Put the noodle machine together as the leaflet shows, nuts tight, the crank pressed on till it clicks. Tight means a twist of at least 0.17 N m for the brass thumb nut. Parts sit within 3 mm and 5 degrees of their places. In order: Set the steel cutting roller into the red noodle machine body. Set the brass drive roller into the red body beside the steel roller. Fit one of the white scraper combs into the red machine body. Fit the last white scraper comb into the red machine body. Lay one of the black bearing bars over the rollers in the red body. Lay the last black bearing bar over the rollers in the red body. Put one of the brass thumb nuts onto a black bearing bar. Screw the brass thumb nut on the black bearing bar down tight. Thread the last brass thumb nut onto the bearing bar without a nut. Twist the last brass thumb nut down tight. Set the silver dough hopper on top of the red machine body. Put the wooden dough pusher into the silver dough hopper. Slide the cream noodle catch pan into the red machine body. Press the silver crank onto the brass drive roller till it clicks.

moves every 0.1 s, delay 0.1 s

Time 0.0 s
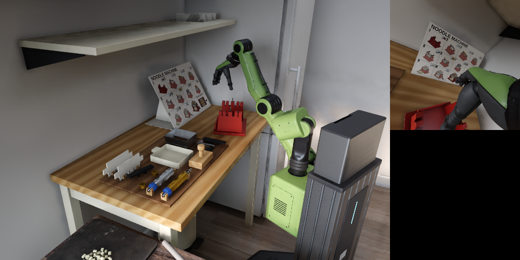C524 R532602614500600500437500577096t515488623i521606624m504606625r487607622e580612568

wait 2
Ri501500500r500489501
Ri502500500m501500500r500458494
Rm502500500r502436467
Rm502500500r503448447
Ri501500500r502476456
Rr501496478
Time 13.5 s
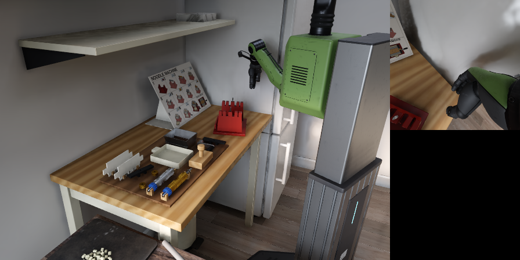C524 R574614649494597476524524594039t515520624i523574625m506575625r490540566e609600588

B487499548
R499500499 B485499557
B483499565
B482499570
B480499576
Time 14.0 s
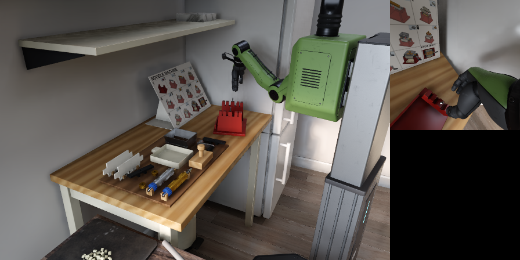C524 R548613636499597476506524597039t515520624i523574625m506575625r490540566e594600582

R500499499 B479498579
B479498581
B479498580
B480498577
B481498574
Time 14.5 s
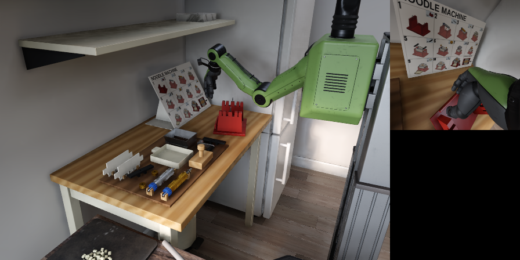C524 R517613609505597476480524595039t515520624i523574625m506575625r490540566e573600568

B482499569
B483499563
B485499556
R500500500 B488499548
B491499537
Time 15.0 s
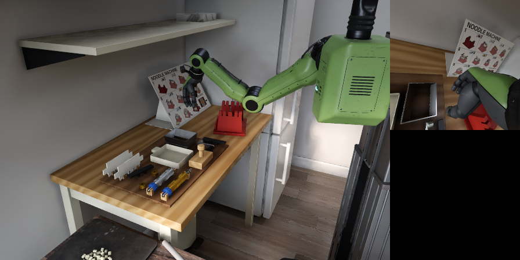C524 R493613574512597479455524586039t515520624i523574625m506575625r490540566e560600551

R499501501 B493499526
B496500515
R501500501 B498500507
B499500511
B497500525
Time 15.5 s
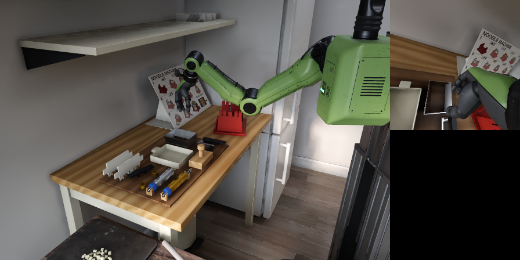C524 R488613562513597480448524582039t515520624i523574625m506575625r490540566e557600545

R499499498 B495499541
R499499498 B493499554
R500499498 B492499563
B491499569
B491499572
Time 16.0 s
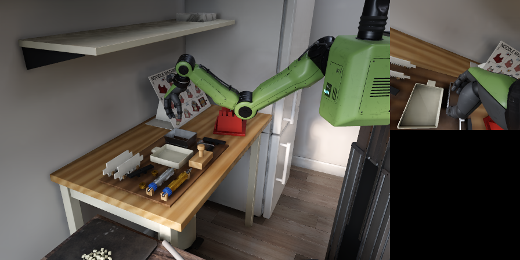C524 R477613538516597482435524572039t515520624i523574625m506575625r490540566e548600533

R500500500 B491499573
B492499570
B492499564
B493499555
B494499544
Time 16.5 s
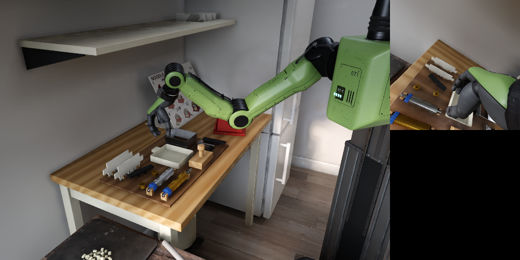C524 R469613496521597487419524553039t515520624i523574625m506575625r490540566e539600510

B497499531
R500500501 B499499516
hold
hold
hold
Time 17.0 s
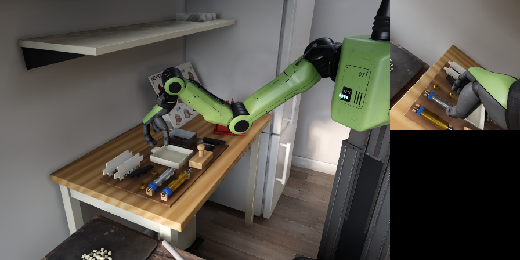C524 R469613481522597489414524545039t515520624i523574625m506575625r490540566e537600501

hold
hold
R500500500
hold
hold
B500500500
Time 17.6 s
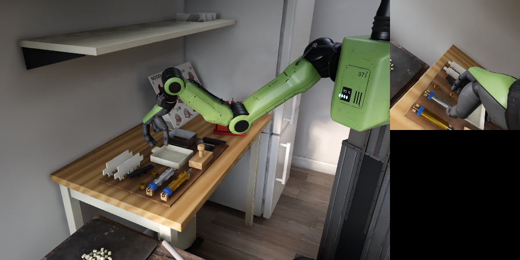C524 R469613481522597489414524545039t515520624i523574625m506575625r490540566e537600501

hold
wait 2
R499510501
R499521502
R499532503501500500500
R499538505
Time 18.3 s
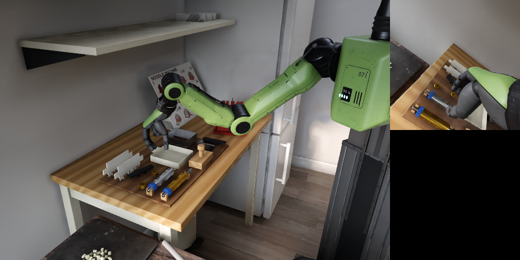C524 R469619481522597490414524545039t515520624i523574625m506575625r490540566e538601501

R500541505
R501542504500501500500
R501540503
R501536502
R501529501
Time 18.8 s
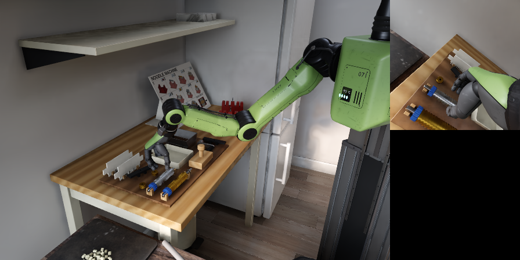C524 R469641484522597490414524546039t515520624i523574625m506575625r490540566e545608504

R501523501
R500517500500500500500
R500512500
R500506500
R501502500500500500500
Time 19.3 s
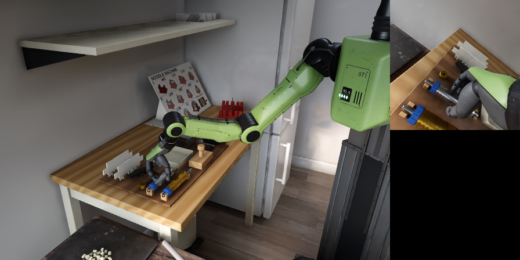C524 R469651484522597490414525546039t515520624i523574625m506575625r490540566e548611504

hold
Rt500505500i500496500m500496500
Rt500512500i500488500m500488500
Rm500488500
Rt501511497i500495498m500495498r500500499
Rt503526490i498489496m500490495r500500497
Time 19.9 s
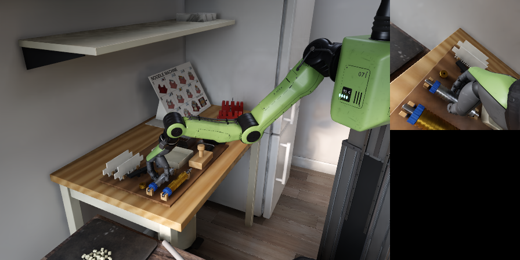C524 R469651484522597490414525546025t515527625i524566626m506567626r490540566e548611504

Rt505541479i497481492m499483490
Rt505542478i497478492m499480490r500500497
Rt505542478i497476491m499478490r500500497
R499499500
Rr500500497
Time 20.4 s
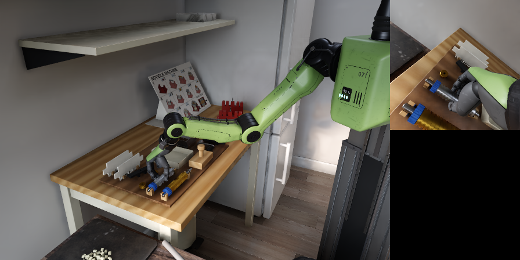C524 R469651484522597490414525545021t515530623i522567625m506567625r490540562e548611504

Ri499476491r500501497
hold
Rr500501497
hold
Rt505541479i497478492m499480491r500501498
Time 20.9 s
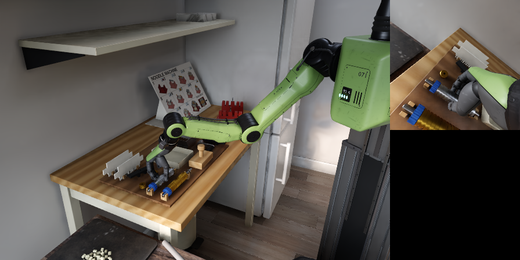C524 R469651484522597489414525546021t515530624i524566625m506566625r490541558e548611504

R500498500
Rt505539480i497479492m500481491r500501499
hold
Rt505538481
R499495500t504538482i496480493m498482492
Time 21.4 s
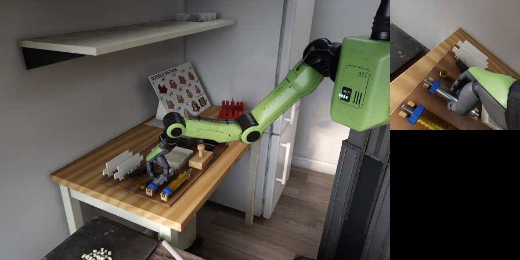C524 R469651484522597490415525546021t516530624i525566625m508566625r490543556e548611504

R499489500t503537482
R499483500
R499479500500500501500
R497474504501501503500
R493467513502502505500t505538481i498479492m500481491
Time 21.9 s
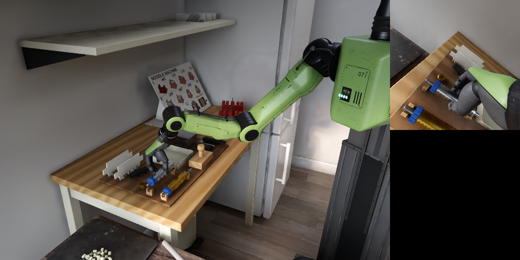C524 R468644484521597490414523546021t515530624i523566625m506566625r490543556e547610504

R489467527504503507500
R487475540505504511500
R486485549506505513500
R486491553507505514500
R487493554507504514500
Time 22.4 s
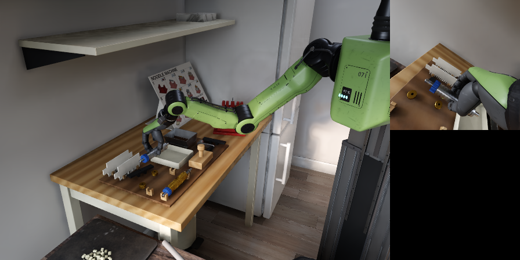C524 R461632503503600497415504553021t516530624i523566625m507566625r490543556e546607516

R489494554508503514500
R490494555508502515500
R490492555508500516500
R491489553509497516500
R492487550509494515500
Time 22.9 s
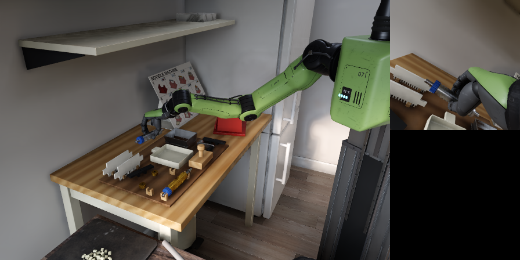C524 R453629533475596511420473554021t516530624i523566625m507566625r490543556e553604538

R494485544508492514500
R495483536507490513500
R496482528507488511500
R498483521506486509500
R499484514505484507500
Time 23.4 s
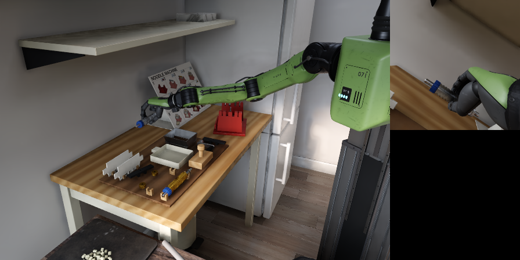C524 R448621553451586517421449534021t516530624i523566625m507566625r490543556e561591559

R500486507504482505500
R502488500503481502500
R504491495502482500500
R505493493501485499500
R504496493501489498500
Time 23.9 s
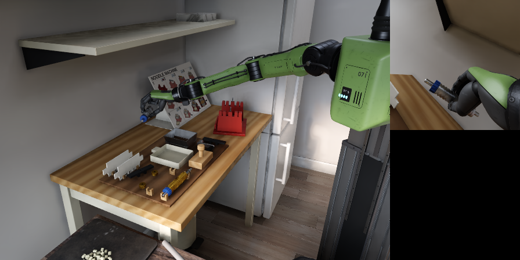C524 R448615554443582504418443505021t516530624i523566625m507566625r490543556e565572571

R503498495500493499500
R502499497500497499500
R501498499
hold
hold
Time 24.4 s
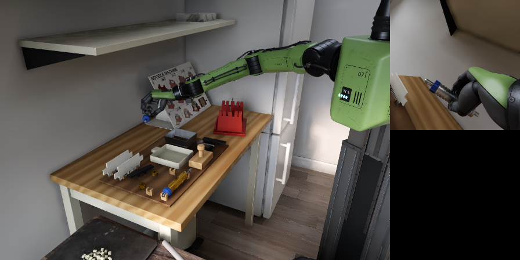C524 R449614552445583499417445497021t516530624i523566625m507566625r490543556e564566573

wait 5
R501499499
hold
Ri498480493
hold
hold
B497500499
B489500495
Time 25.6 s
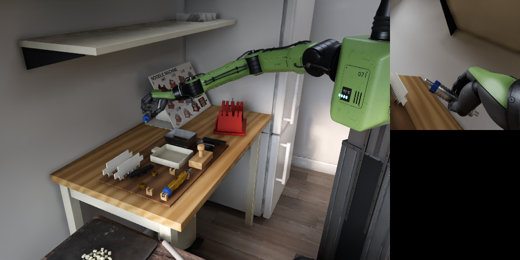C524 R450614552445583499417445497021t516530624i524566625m507566625r490543556e564566573

B477500490
B465501484
R504496501t504537482i498481494m498481492 B455501478
R503497501 B446501475
B439502474
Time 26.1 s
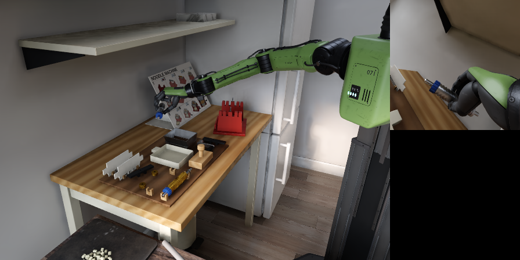C524 R465615566445583502417445501021t516530624i524566625m507566625r490543556e581566582

R501498500 B435502472
Rt504535484i497483494m498482492 B434502472
Rt504534484m498483492 B434502473
Rt504533485i497484494m498483493 B437502474
Rm499484493 B443501477
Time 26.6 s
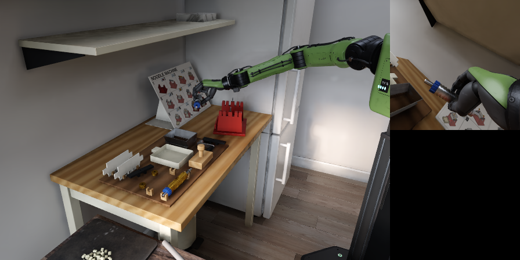C524 R508614598445583507417445509022t516530624i524566625m506566625r490543556e624566602

B451501480
Rt504536484i498482494m500483493 B460501482
R498500498t504537482m499482492 B470501487
B482500493
hold
